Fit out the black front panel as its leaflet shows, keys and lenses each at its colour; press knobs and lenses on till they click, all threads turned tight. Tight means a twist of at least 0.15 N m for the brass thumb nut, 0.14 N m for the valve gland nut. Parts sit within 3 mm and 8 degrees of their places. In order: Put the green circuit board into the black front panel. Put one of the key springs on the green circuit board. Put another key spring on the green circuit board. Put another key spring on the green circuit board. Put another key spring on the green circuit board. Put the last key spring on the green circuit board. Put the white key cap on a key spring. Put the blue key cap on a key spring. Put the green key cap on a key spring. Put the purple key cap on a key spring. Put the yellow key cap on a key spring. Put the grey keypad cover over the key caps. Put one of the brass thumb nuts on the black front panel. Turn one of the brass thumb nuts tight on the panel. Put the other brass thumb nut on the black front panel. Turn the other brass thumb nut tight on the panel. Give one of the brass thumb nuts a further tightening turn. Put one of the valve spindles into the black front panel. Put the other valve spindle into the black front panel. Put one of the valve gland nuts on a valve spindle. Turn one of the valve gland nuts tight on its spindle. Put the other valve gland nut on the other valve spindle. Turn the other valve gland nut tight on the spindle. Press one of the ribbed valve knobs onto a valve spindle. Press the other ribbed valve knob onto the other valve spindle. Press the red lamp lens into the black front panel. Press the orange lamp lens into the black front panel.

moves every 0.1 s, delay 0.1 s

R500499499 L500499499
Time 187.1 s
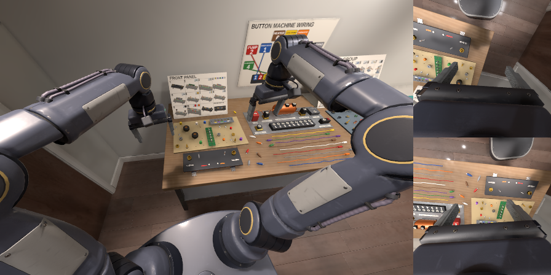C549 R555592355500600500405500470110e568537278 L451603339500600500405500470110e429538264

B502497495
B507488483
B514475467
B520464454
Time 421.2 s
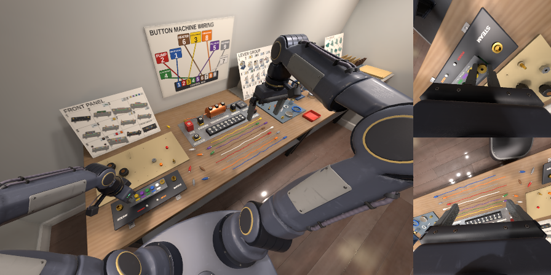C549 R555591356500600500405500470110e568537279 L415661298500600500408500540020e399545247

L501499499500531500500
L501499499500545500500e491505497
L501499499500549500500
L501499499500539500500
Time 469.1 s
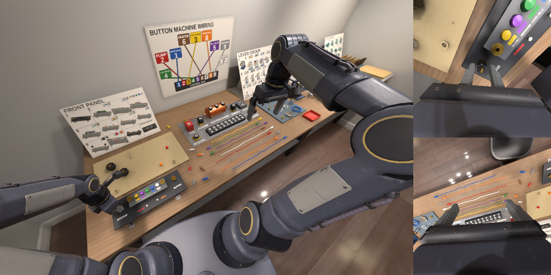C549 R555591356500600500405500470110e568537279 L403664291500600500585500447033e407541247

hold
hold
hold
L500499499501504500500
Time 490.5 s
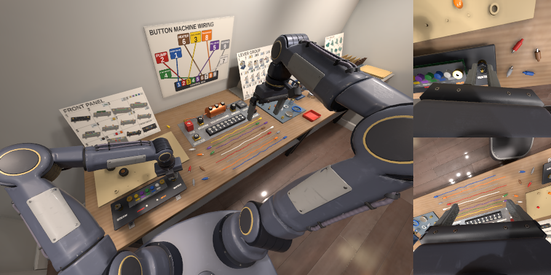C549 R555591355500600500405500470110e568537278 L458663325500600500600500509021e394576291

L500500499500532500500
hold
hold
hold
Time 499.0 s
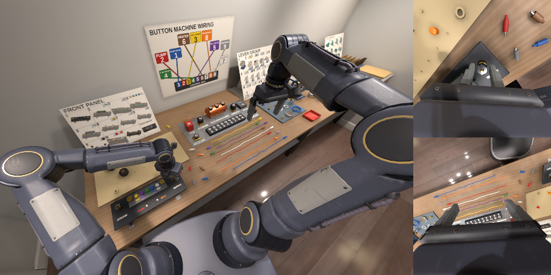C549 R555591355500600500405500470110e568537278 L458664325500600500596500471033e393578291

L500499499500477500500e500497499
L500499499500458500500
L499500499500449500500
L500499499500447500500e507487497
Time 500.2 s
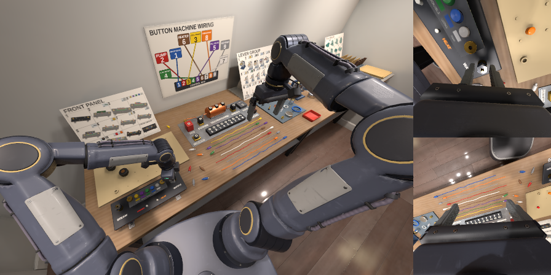C549 R555591355500600500405500470110e568537278 L458664325500600500473500596033e403563287

L500499499500446500500e512489497
L500499499500446500500
L499499499500446500500
L500499499500447500500
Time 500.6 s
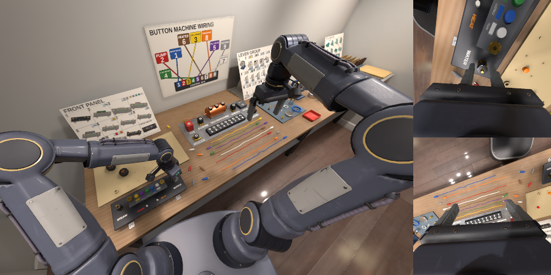C549 R555591355500600500405500470110e568537278 L458664325500600500412500547033e409558286

L500500499500447500500e512491498
L500499499500446500500
L499499499500446500500
L500499499500446500500
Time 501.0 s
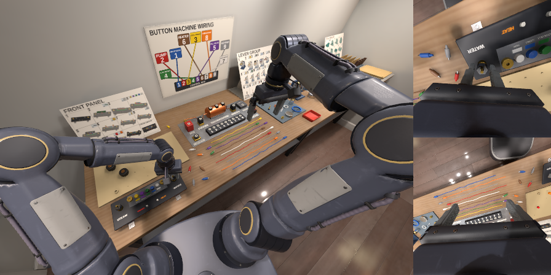C549 R555591355500600500405500470110e568537278 L458664325500600500405500469033e415553284

L500500499500447500500
L500500499500446500500e514493497
L499499499500445500500
L500499499500446500500
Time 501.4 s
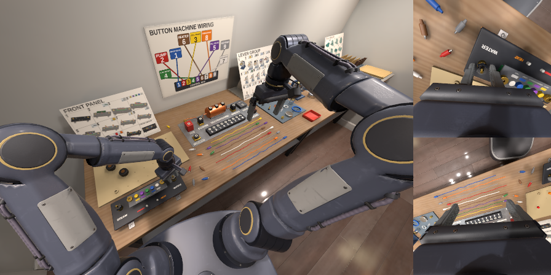C549 R555591355500600500405500470110e568537278 L458664325500600500456500410033e422549283

L500499499500446500500
L500499499501451500500e514494498
L499499499501469500500
L499500499500490500500
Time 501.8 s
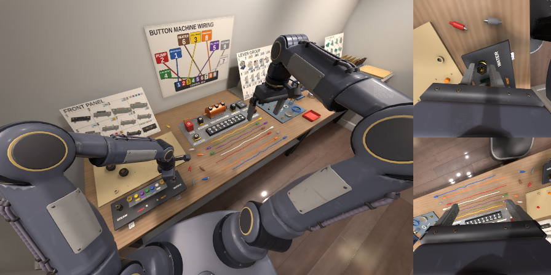C549 R555592356500600500405500470110e568537278 L458664325500600500521500402033e427547282

hold
L500499499500500500467
L500499499
hold
hold
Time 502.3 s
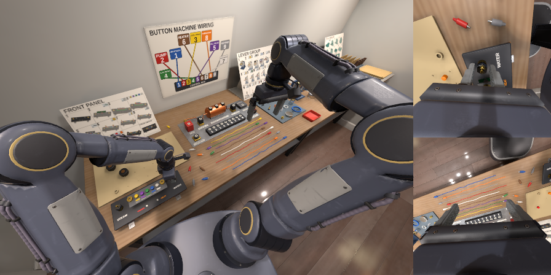C549 R555592356500600500405500470110e568537278 L458664325500600500523500403026e428547282

hold
hold
L500500499500504500500
L500500499500522500500
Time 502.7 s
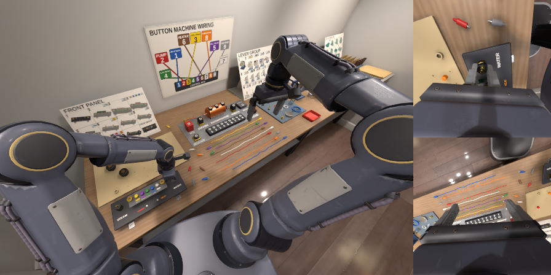C549 R555592356500600500405500470110e568537278 L458664325500600500521500402021e427547282

L500500499500542500500
L500500499500552500500
L500500499500555500500
L500500499500555500500e481510504
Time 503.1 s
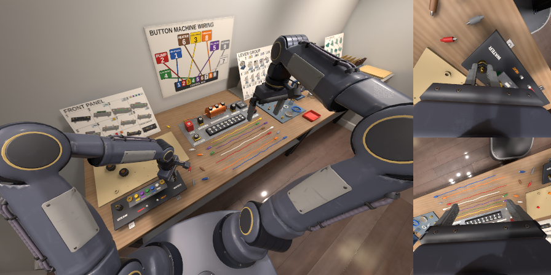C549 R555592356500600500405500470110e568537278 L458664325500600500452500412021e422550283

L500500499500554500500
L500500499500552500500
L500500499500554500500
L500500499500554500500
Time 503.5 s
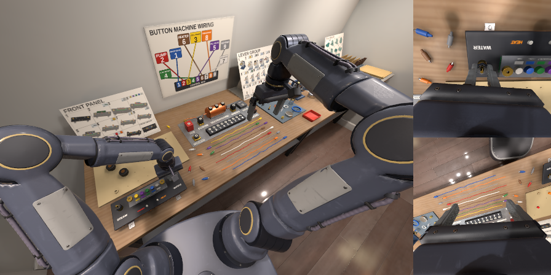C549 R555591355500600500405500470110e568537278 L458664325500600500403500474021e415553284

L500500499500553500500e483512504
L500500499500553500500
L500499499500554500500
L500499499500554500500
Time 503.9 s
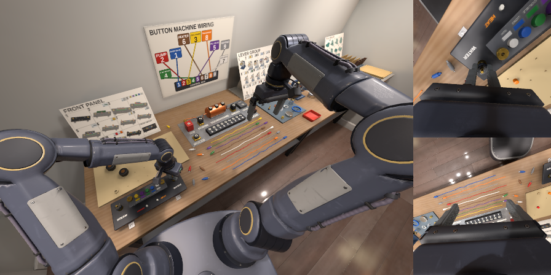C549 R555591355500600500405500470110e568537278 L458664325500600500415500552021e408558286

L500499499500553500500e485513504
L500499499500554500500
L500499499500555500500
L500499499500554500500
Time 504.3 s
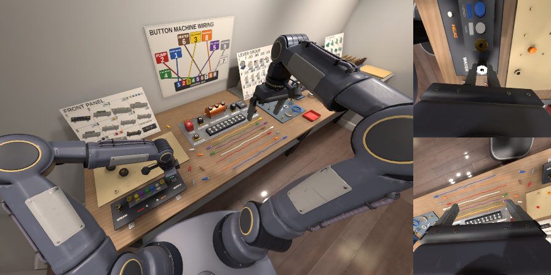C549 R555591355500600500405500470110e568537278 L458664325500600500477500597021e403563288

L500499499500554500500e487515504
L500499499500553500500
L500499499500554500500
L500499499500555500500
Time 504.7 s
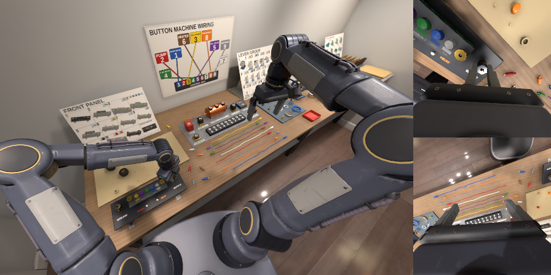C549 R555591355500600500405500470110e568537278 L458664325500600500555500584021e398569289

L500499499500554500500e489516504
L500499499500554500500
L500499499500553500500
L500499499500554500500
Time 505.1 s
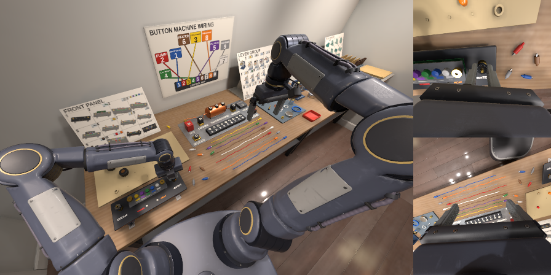C549 R555591355500600500405500470110e568537278 L458664325500600500598500519021e394575291

L500499499500551500500e492515503
L500499499500532500500
L500499499500511500500
hold
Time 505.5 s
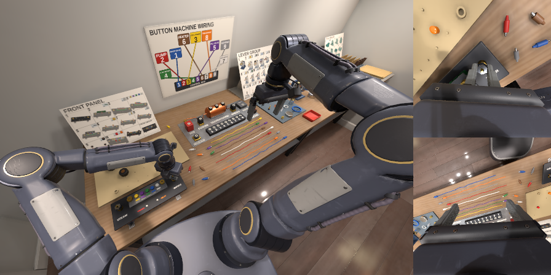C549 R555591355500600500405500470110e568537278 L458664325500600500596500471021e392579291

hold
L500499499500499500512
hold
L500499499500500500500
hold
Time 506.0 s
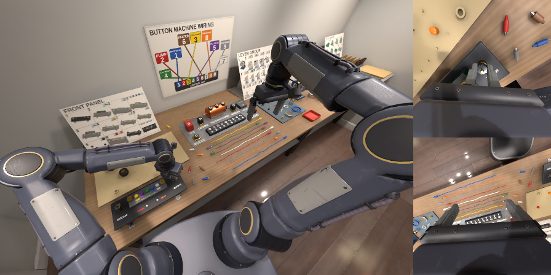C549 R555591355500600500405500470110e568537278 L458664325500600500596500471021e392579291

hold
hold
L500500499500496500500
L500500499500478500500
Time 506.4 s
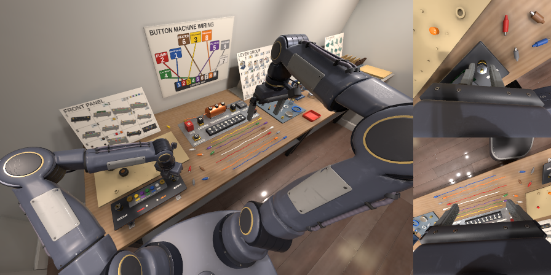C549 R555591355500600500405500470110e568537278 L458664325500600500596500472033e392579291

L500499499500458500500
L500499499500449500500e506488497
L500499499500446500500
L499499499500445500500
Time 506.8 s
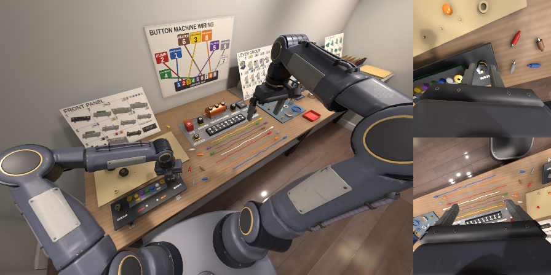C549 R555591355500600500405500470110e568537278 L458664325500600500595500531033e395574290

L499499499500445500500e508487497
L500499498500446500500
L500500499500446500500
L500499499500446500500e510487497
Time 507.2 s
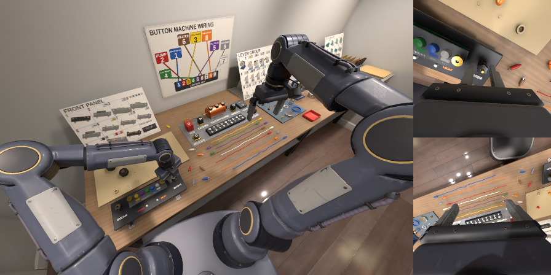C549 R555591355500600500405500470110e568537278 L458664325500600500543500590033e399568289

L500499499500446500500
L500499499500446500500
L500499499500445500500e511488497
L500499499500446500500
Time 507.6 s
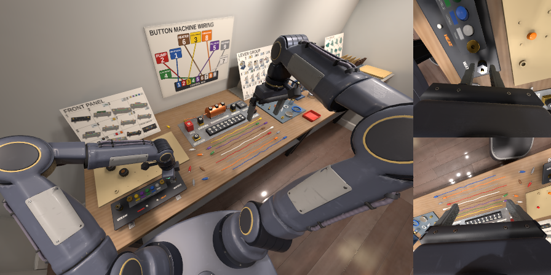C549 R555592355500600500405500470110e568537278 L458664325500600500464500593033e404562287

L499500499500446500500
L500500499500446500500
L500499499500446500500e513490497
L500499499500447500500
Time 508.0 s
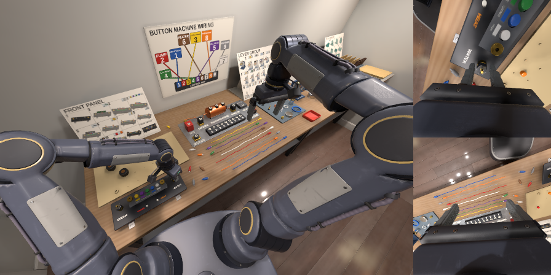C549 R555592355500600500405500470110e568537278 L458664325500600500407500538033e410557286

L499499499500447500500
L500499499500446500500
L500499499500447500500e513492497
L500499499500447500500
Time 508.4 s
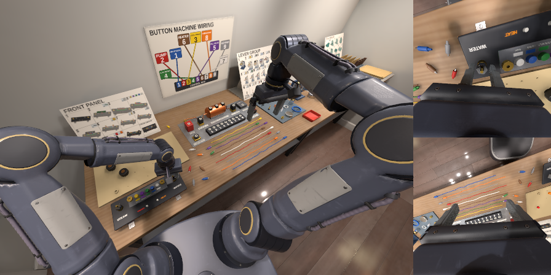C549 R555591355500600500405500470110e568537278 L458664325500600500408500460033e416552284

L500500499500447500500
L500500499500447500500
L499499499501446500500e515492496
L499499499501446500500
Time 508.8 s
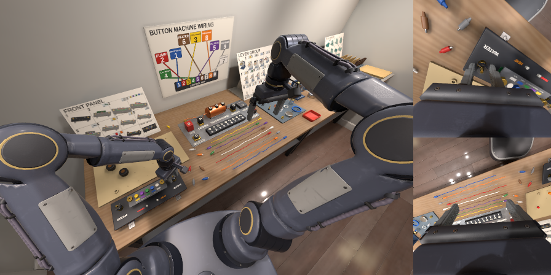C549 R555591355500600500405500470110e568537278 L458664325500600500466500406033e423549283

L500499499500450500500
L500499499500469500500
hold
L499500499500499500500
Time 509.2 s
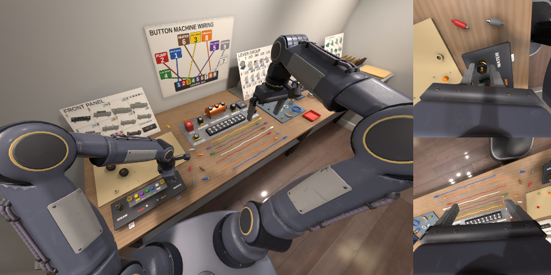C549 R555591356500600500405500470110e568537278 L458664325500600500523500403033e428547281

L500500499500500500467
hold
hold
hold
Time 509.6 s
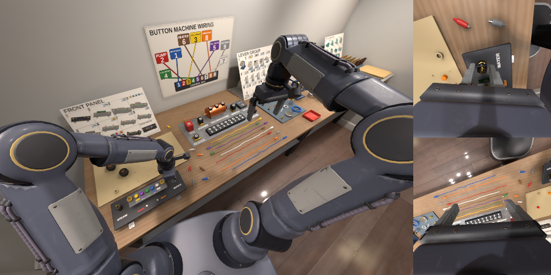C549 R555591356500600500405500470110e568537278 L458664325500600500523500403022e428547282

hold
hold
L499499499500504500500
L499499499500523500500
L499499499500543500500e484507503
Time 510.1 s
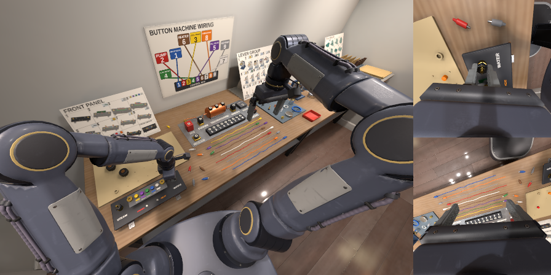C549 R555591355500600500405500470110e568537278 L458664325500600500517500401021e427547282

L499499499500552500500
L499499499500553500500
L499499499500554500500
L499499499500554500500e482510505
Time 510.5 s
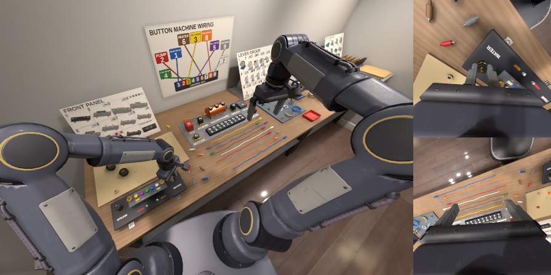C549 R555591355500600500405500470110e568537278 L458664325500600500443500418021e419551283

L499499499500553500500
L500499499500553500500
L500499499500553500500
L500499499500554500500e484512504
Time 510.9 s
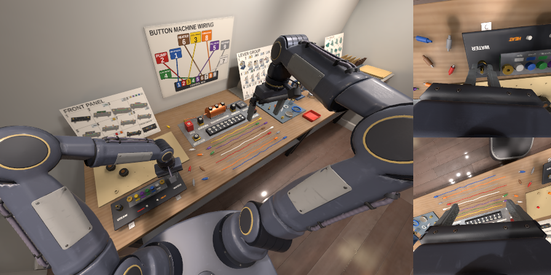C549 R555592355500600500405500470110e568537278 L458664325500600500401500483021e413555285

L500499499500554500500
L500499499500555500500
L500499499500553500500
L500499499500554500500e485514504
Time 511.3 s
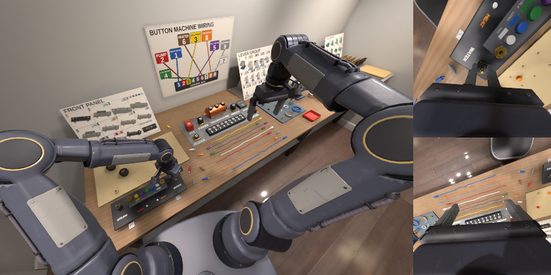C549 R555591355500600500405500470110e568537278 L458664325500600500420500560021e407560287

L500499499500553500500
L500499499500554500500
L500499499500554500500
L500499499500554500500e487515504
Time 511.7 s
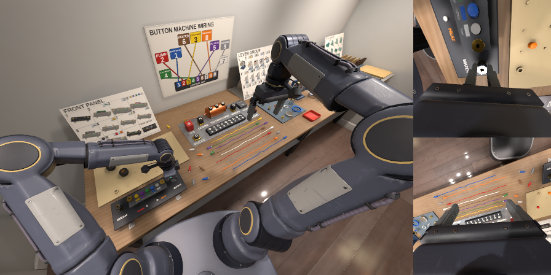C549 R555591355500600500405500470110e568537278 L458664325500600500488500599021e401565288

L500499499500553500500
L500499499500554500500
L500499499500553500500
L500499499500554500500e489515503
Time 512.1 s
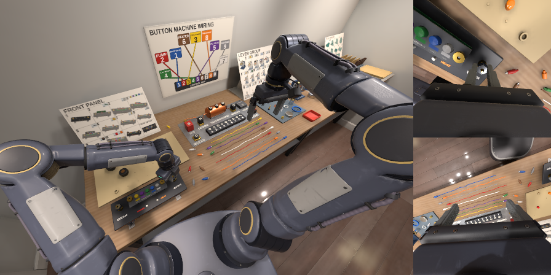C549 R555591355500600500405500470110e568537278 L458664325500600500562500578021e397571290

L500499498500555500500
L500499498500554500500
L500499498500554500500e491515503
L500499498500550500500
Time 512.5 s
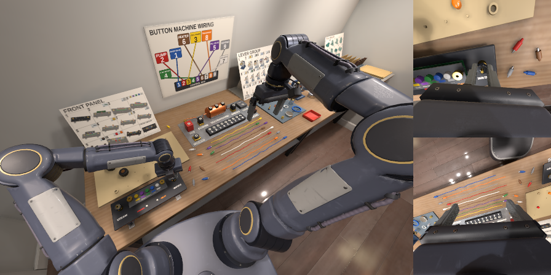C549 R555591355500600500405500470110e568537278 L458664325500600500600500508021e393577291

L500499498500531500500
L500499498500511500500
hold
hold
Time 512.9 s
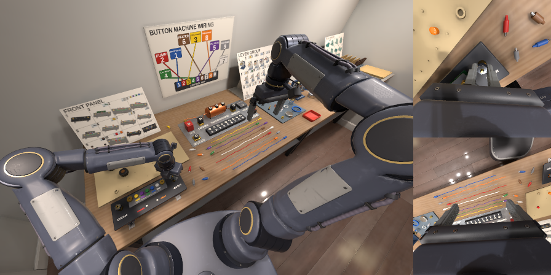C549 R555591355500600500405500470110e568537278 L458664325500600500596500471021e392580291

L500499498500500500512
hold
hold
hold
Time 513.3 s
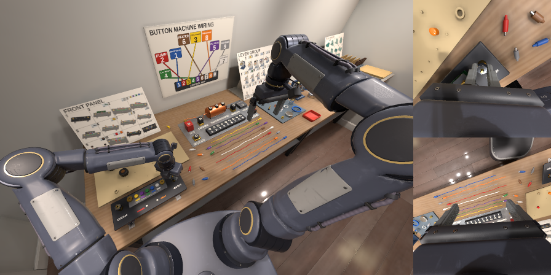C549 R555591355500600500405500470110e568537278 L458664325500600500595500470028e392580291

hold
hold
L500499499500496500500
L500499499500477500500
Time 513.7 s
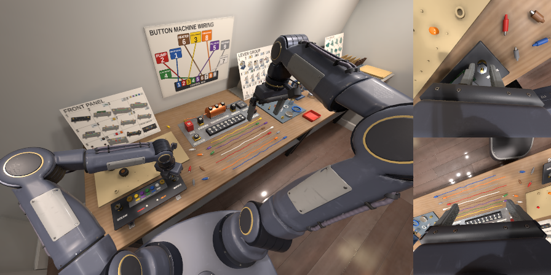C549 R555591355500600500405500470110e568537278 L458664325500600500596500472033e392579291

L500499499500457500500e505491498
L500499500500448500500
L499500500500447500500
L500499499500446500500e507487497
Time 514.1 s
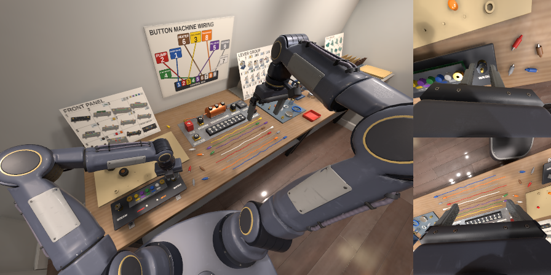C549 R555591355500600500405500470110e568537278 L458664325500600500591500541033e395574290

L500499498500445500500
L500500499500446500500
L499499499500447500500
L500499499500446500500e509488497
